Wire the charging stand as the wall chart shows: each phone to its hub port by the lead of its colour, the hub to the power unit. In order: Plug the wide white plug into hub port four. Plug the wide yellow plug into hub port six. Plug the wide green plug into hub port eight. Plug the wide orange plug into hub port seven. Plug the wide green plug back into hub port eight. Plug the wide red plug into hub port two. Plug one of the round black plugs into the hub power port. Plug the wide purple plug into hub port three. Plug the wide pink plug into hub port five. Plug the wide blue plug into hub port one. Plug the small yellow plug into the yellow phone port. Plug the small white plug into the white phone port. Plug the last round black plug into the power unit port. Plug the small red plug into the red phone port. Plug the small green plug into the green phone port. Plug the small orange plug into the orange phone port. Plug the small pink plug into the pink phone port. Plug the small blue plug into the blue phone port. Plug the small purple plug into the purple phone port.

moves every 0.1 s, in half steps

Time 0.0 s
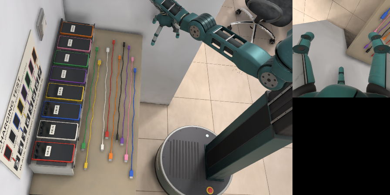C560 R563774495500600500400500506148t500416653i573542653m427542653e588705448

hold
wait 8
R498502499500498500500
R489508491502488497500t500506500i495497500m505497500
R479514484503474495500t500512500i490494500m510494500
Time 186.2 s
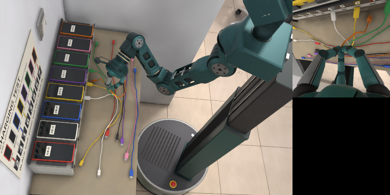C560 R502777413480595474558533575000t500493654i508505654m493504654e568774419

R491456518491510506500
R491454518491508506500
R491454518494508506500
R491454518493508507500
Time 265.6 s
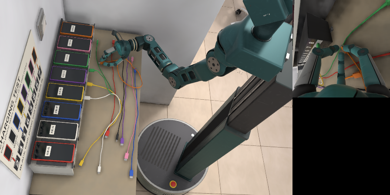C560 R492801463424557469553582521013t500485652i512507653m487508653e584776430

hold
R499496502t500498500i503502500m498501500
R498490503t500497500
R496488509m498501500
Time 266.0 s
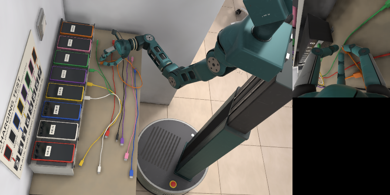C560 R492800463424557469553582521018t500483652i515508653m485508653e583776430

R496492514
R496496514
R496498509
R497500505
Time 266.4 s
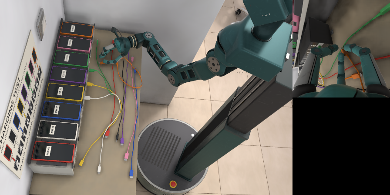C560 R491799466424557469553582521019t500482652i515509653m485509653e582775433

hold
hold
R498500503497502501500
R497502505496504502500
R498504506493502503500
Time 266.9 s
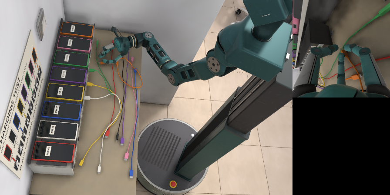C560 R491799467423556470553583519019t500482652i515509653m485509653e582774433

R501506503493500503500
R499506502494500501500
R500506500496500500500
R502504497497500498500
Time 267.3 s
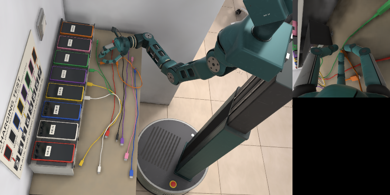C560 R491800467422554467552584516018t500482652i515509653m486508652e581774435

R502504494497500498500m498501500
R503504492497500498500
R503502492495500497500m497502501
R502502494495500497500
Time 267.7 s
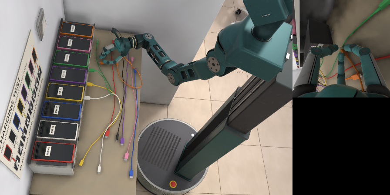C560 R491800466423554466553583513018t500482652i515509653m487508651e582774434

R502502494496500500500m496502502
Rm495503502
hold
hold
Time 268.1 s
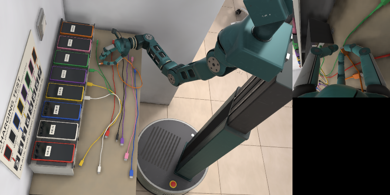C560 R492800465424554464554584511020t500482652i515509653m484509652e582774433

hold
hold
hold
hold
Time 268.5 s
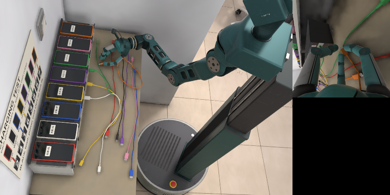C560 R492801465424554465554584511022t500482652i515509653m482511653e582774433

R500500496t500501500i499499499m502499499
R503502492t500504498i494497497m506496497
R503504492t500507497i490494495m511494495
R503504495t500501500i499500500m501499500
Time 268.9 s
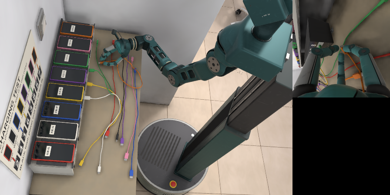C560 R492801464424554465554584512012t500485651i511506650m487508651e583775432

R502506497504500500500t500502499i498499499m502499499
R502510497507500500500t500496502i506503503m496502503
R500510496509500501500
R500510496511500502500
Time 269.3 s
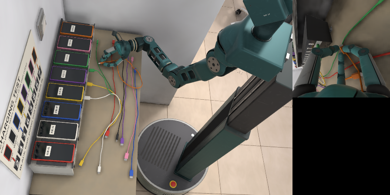C560 R492803463423555467553583515015t500484652i513507652m486508652e583775431

R499510497511500502500i503502502
R501508498508500503500i501501501
R500508500
R500510500
